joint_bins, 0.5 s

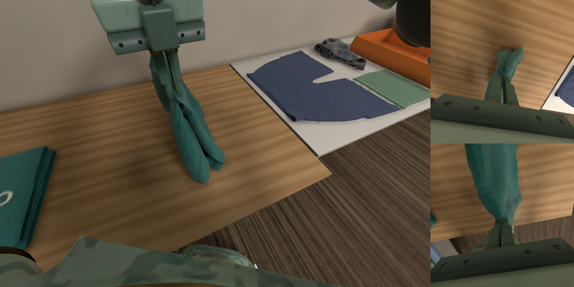R joints 128 -9 -79 76 -113 128 13, 400 116 296, 0 -1 -100, 53 -85 0, 5. L joints 135 29 -109 65 -106 123 22, 600 233 299, 0 -1 -100, 52 -86 1, 6. Torso joints 225. Base. Head 9 54. Camera 189 11 448, 58 9 -81, 15 -99 0

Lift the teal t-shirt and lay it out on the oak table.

127 125 128 127 127 127 131 0 128 133 128 134 128 126 131 12 128 128 128 128 128 128
